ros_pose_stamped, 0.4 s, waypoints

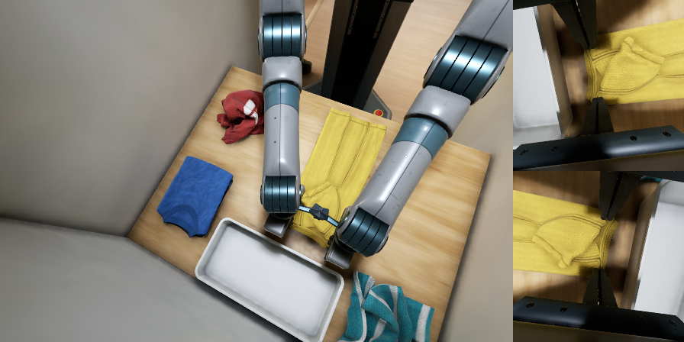R 678 -66 34, 3 5 -100, 99 -15 2, 3. L 697 67 34, 1 -6 -100, -99 15 -2, 2. Camera 789 -23 812, -27 -21 -94, -31 94 -12
right_pose: {position: {x: 0.6778, y: -0.0662, z: 0.0343}, orientation: {x: -0.758, y: -0.651, z: -0.026, w: 0.009}}
right_gripper: {position: 0.0032}
left_pose: {position: {x: 0.6974, y: 0.0669, z: 0.0336}, orientation: {x: 0.650, y: -0.759, z: 0.025, w: 0.014}}
left_gripper: {position: 0.0021}

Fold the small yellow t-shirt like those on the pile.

right_pose: {position: {x: 0.6650, y: -0.0597, z: 0.0743}, orientation: {x: -0.758, y: -0.651, z: -0.020, w: 0.018}}
right_gripper: {position: 0.0029}
left_pose: {position: {x: 0.6846, y: 0.0734, z: 0.0736}, orientation: {x: 0.652, y: -0.758, z: 0.014, w: 0.018}}
left_gripper: {position: 0.0015}
